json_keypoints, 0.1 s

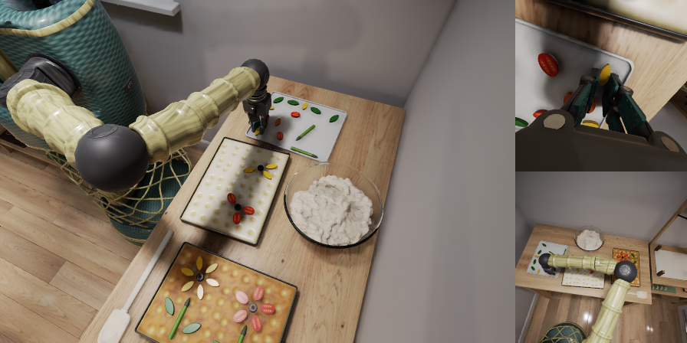R 657 0 24, 2 9 -100, -98 19 0, 16. Camera 836 -698 802, -15 54 -83, 98 22 -4
{"arm": {"points": [654.3, -10.6, 143.5, 674.2, -3.6, 24.0, 638.9, 3.2, 23.9]}}

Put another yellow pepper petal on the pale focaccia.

{"arm": {"points": [654.9, -11.0, 153.2, 674.4, -3.6, 33.9, 641.0, 2.9, 33.6]}}
